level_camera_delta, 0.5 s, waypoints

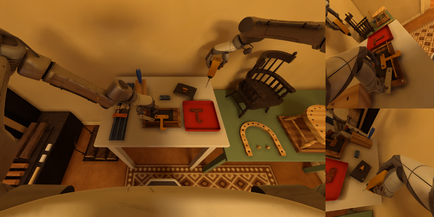R 290 458 608, 2 100 3, -90 0 43, 36, tips 14 23 134, 24 75 136, 7 75 136, -11 75 131. L -82 610 390, 1 100 0, -97 1 -24, 29, tips 15 -20 122, 16 -84 125, 7 -47 80, -11 -44 71. Base. Head 0 55. Camera 681, 0 82 57, 100 0 0

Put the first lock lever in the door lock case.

R499499500500500500486t502539486i498477492m500487495r500494498 L494500498500465500495t499504503i501509498m500501500r500500500 B500499500
